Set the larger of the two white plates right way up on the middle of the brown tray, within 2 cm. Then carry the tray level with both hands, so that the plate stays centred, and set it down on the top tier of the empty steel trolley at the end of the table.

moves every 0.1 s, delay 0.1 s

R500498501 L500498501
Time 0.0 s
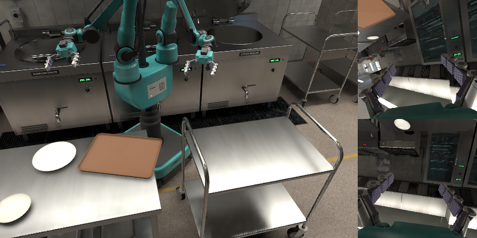C537 R362637530505523403599487502116e440568620 L524649532472526408595496470116e496570657

R500501502 L500501501
R500506502e500508500 L500506501e500508499
R500515502e500516500 L500514502e500517500
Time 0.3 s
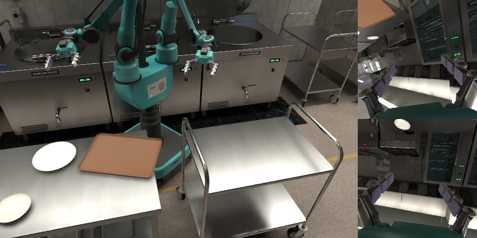C537 R362637530505523403599487502116e440568620 L524649532472526408595496470116e496570657

R499523501e499524500 L500523502e501525499
R499530501e495526498 L500530502e502529497
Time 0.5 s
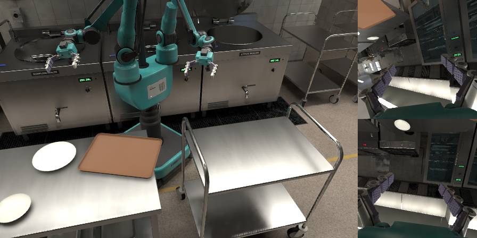C537 R362640530505524403599487502116e439570620 L524651532472526408595496470116e496572656

R499532501e494527498 L500532501e503530496
R500530501e496527499 L499530501e502530497
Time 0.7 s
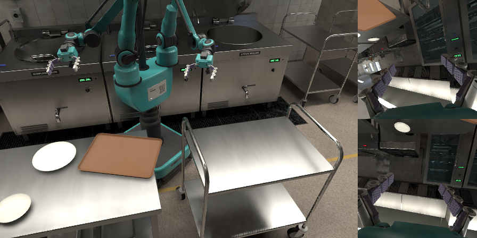C537 R361644530505523403599487502116e439574620 L524656533472526408595496470116e497577656

R500528502e498528500 L499528501e501529498
R500526502e501528500 L499526502e500528500
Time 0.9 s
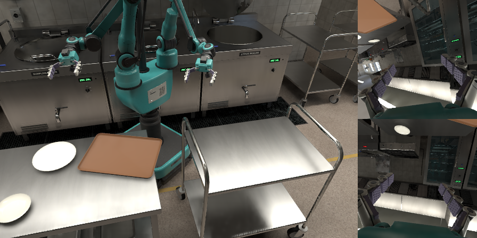C537 R361650530505523403599487502116e438578619 L524661532472526408595496470116e497582656

R500526502e500528500 L500526502e500528500
R500526501e500528500 L500526501e500528500
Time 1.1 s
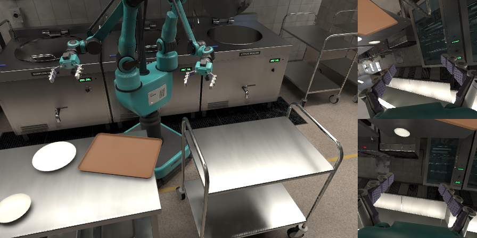C537 R361654530505523403599487502116e438583619 L523666532472526408595496470116e497586656

R500526501e500528500 L500526501e500528500
R500524501e503529501 L500523501e499527501
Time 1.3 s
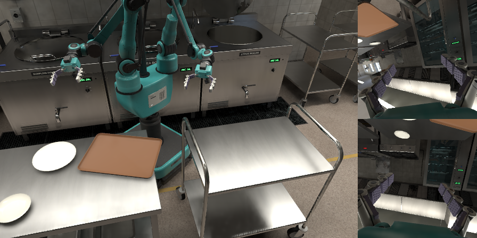C537 R361659530505523403599487502116e438587619 L523670533472526408595496470116e497591656

R500518502e507528503 L500517501e497524504
Re507519502 L500509502
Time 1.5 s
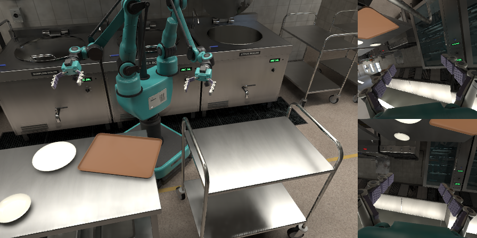C537 R362663530505523403599487502116e438592620 L524674532472526408595496470116e497595656

hold
hold
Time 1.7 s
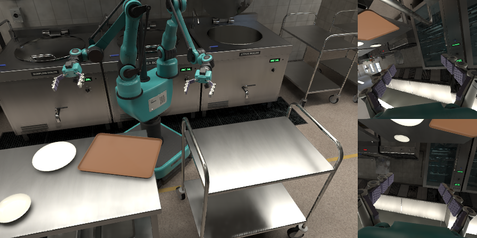C537 R362666530505524403599487502116e439596620 L524677532472526408595496470116e496598657

hold
R499500501500500500460
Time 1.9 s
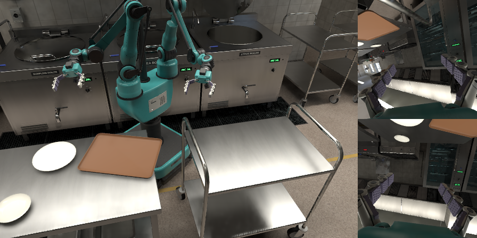C537 R362666530505524403599487502116e440596620 L524677533472526408595496470116e496599657

R497503500499499503460
R495507500499497506460
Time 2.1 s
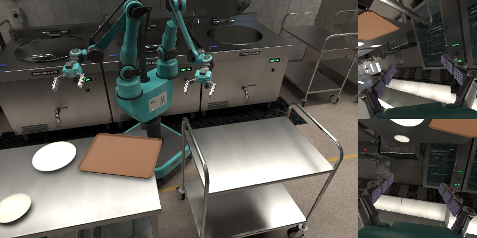C537 R362666530505524403599487502116e440596620 L524677533472526408595496470116e496599657

R491513500498494511500
R487519499498492515460
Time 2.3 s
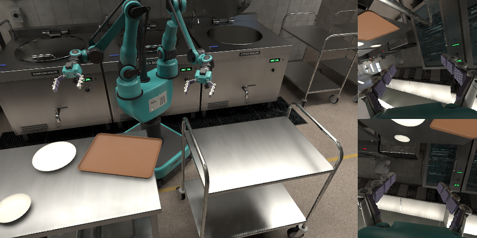C537 R361667530505523403599490503100e437596619 L524677533472526408595496470116e496599657

R485523499497490518460
R483526498497490520460
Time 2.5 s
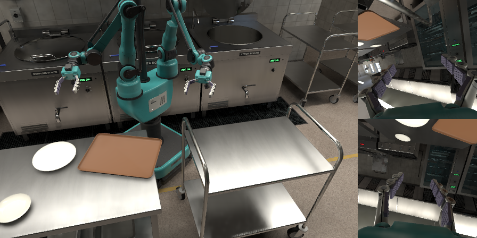C537 R359670530507522403600497507075e430595617 L524677533472526408595496470116e496599657

R483527498497489521465
R483528499497489522500
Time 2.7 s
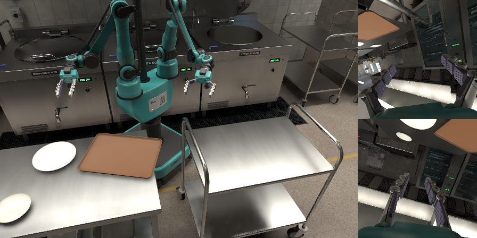C537 R357674529510521403599508512035e420594613 L524677533472526408595496470116e496599657

R483529499497489522500 L500499501
R483529499498489522500
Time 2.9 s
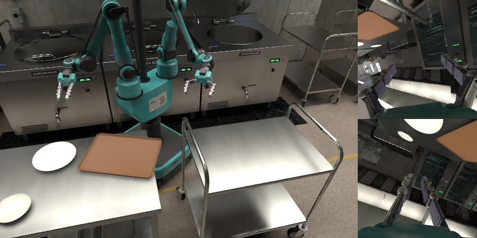C537 R354678529514521403596520518023e410595610 L524677533472526408595496470116e496599657

R483528499498489522500
R482528498498488522500
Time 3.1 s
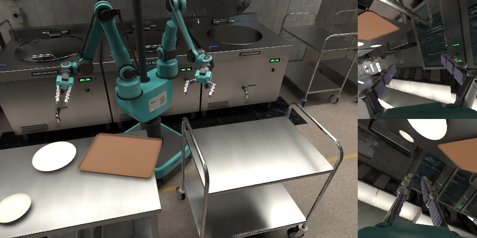C537 R351683528517521404592532523023e400597608 L523677532472526408595496470116e496599657

R483528498497488522500
R482528498497488522500
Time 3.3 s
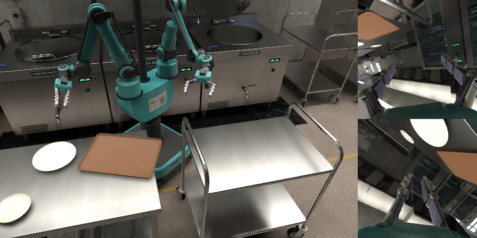C537 R348688528520523405586543528023e392599606 L524677532472526408595496470116e496599657

R482528499497489522500
R483528499497489522500
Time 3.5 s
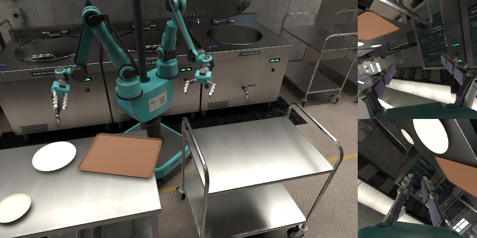C537 R345693527523523406578554533023e385602604 L523677532472526408595496470116e496599657

R483528499497489522500
R483528498497489522500
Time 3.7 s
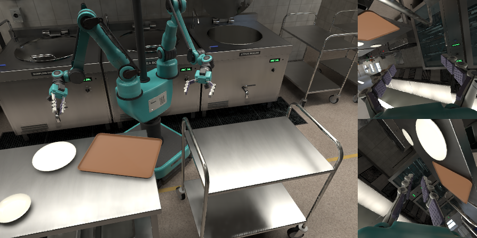C537 R343697527526525407568563536023e379605602 L524677532472526408595496470116e496599657

R482529498497489522500
R482529498497489522500
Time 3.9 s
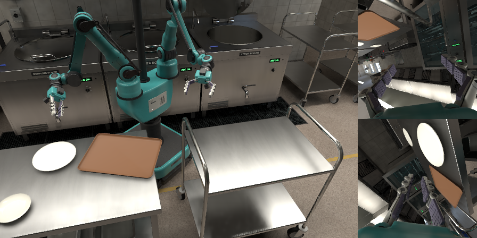C537 R340702527529527408558572539023e374609600 L524677532472526408595496470116e496599657

R482528498497489522500
R483528499497489522500
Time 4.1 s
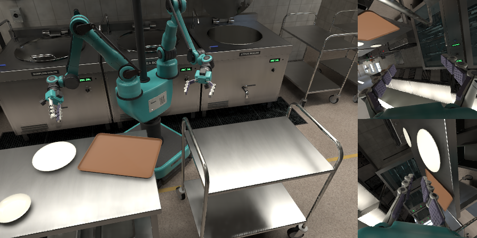C537 R337707526531529409546579541023e369612599 L524677532472526408595496470116e496599657

R483528498497489522500
R484528497497489522500
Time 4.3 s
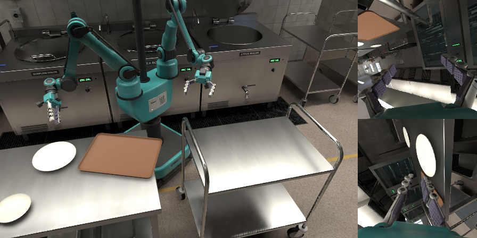C537 R334712526533531411533585542023e365615598 L523677532472526408595496470116e496599657

R486529495498489521500
R489529492498489521500
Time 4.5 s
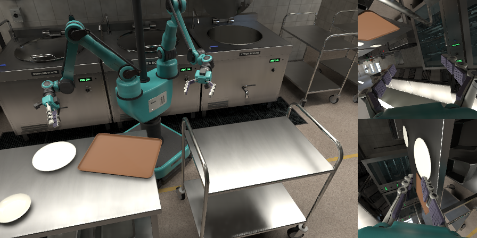C537 R331718525535534413517589542024e361620596 L523677532472526408595496470116e496599657

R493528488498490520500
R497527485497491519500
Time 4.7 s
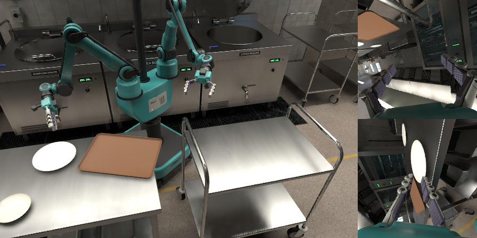C537 R330722524536537414507591542023e359622595 L523677532472526408595496470116e496599657

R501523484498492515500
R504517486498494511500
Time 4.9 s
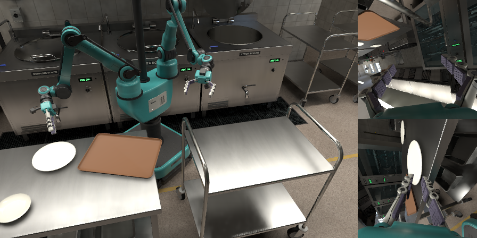C537 R329726522536540416495591541023e357624593 L523677532472526408595496470116e496599657

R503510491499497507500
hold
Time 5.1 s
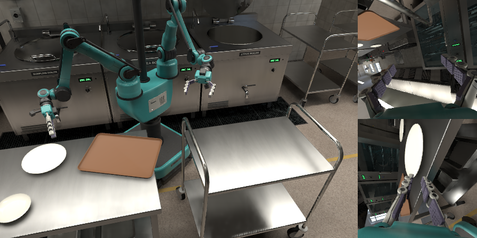C537 R329730519537541417487591539023e356627591 L523677532472526408595496470116e496599657

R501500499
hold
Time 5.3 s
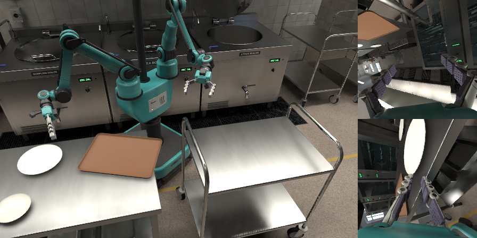C537 R330731518536542417484591539023e356627590 L523677532472526408595496470116e496599657

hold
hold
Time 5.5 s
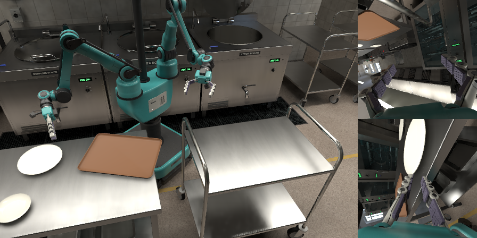C537 R330731518536542417483591539023e356627589 L524677532472526408595496470116e496599657

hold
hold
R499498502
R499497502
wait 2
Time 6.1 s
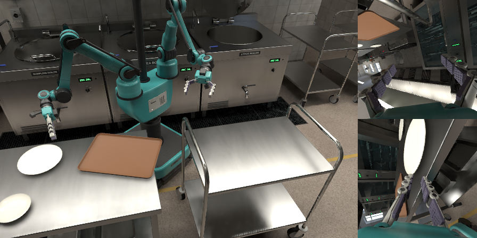C537 R330731518536542417483591539023e356627590 L524677532472526408595496470116e496599657

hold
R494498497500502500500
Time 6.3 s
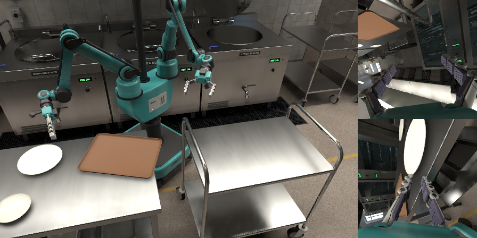C537 R330731518536542417483591539024e356627590 L524677532472526408595496470116e496599657

R487498493500504500500
R477499487500507500500
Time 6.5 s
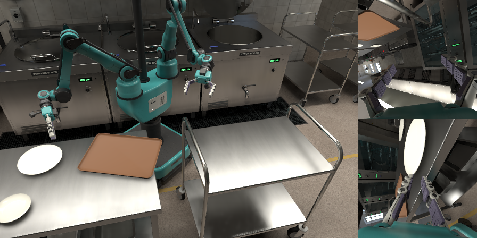C537 R329731517535542417484591539023e356627590 L524677532472526408595496470116e496599657

R472500482500509500500
R475501477500508500500
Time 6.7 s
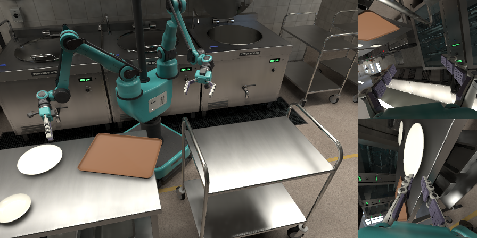C537 R325731515532542415485591540023e356627589 L524677532472526408595496470116e496599657

R484502474500506500500
R495502473500504500500
